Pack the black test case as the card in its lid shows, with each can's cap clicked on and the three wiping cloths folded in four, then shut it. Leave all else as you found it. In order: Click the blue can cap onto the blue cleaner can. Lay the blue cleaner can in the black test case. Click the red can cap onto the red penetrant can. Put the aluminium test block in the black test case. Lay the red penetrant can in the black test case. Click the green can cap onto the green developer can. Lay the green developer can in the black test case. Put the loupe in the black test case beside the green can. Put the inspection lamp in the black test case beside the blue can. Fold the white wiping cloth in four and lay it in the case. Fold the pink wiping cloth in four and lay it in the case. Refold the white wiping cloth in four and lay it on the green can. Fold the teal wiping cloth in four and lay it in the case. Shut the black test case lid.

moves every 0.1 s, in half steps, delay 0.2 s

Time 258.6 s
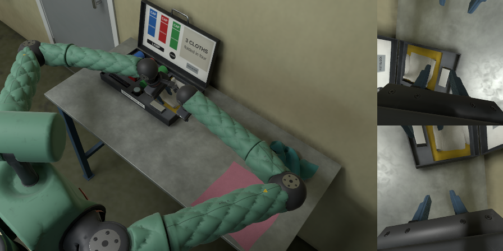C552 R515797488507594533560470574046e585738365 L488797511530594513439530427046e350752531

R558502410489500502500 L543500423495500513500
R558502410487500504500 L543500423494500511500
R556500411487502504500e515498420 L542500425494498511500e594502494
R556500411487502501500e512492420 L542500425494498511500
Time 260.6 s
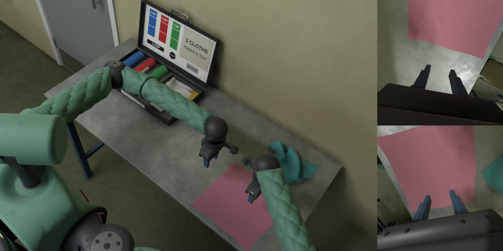C552 R578808398500600500565500576046e582738270 L536807436499600500436500424046e436759509

R534514457 L527512464
R522506471 L518508475501502499500
R509502486 L507502487
R502498496
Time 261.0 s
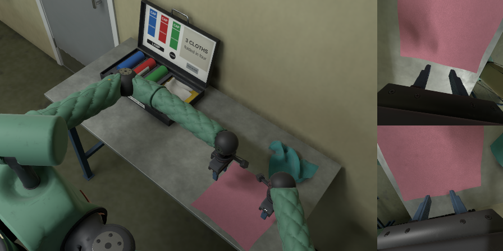C552 R588812387499600501566500575046e578738261 L544811426500600499435499424046e444761503

hold
R497496500
hold
hold
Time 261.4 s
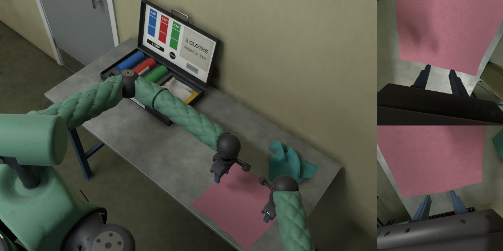C552 R589812386500600500566500575046e578738261 L545811425500600500434500425046e445761502

R496496501 L496496501
R494496503
R494496503 L496496501
hold
hold
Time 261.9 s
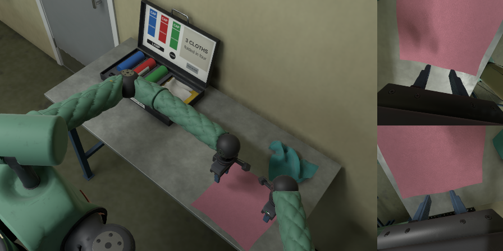C552 R589812386500600500566500575046e578738261 L544811425500600500434500425046e444761502

R496502498 L496502498
R496508498 L496510498
R496516501 L496518498
R496524501e508500514 L494524497
R494530500 L493532496
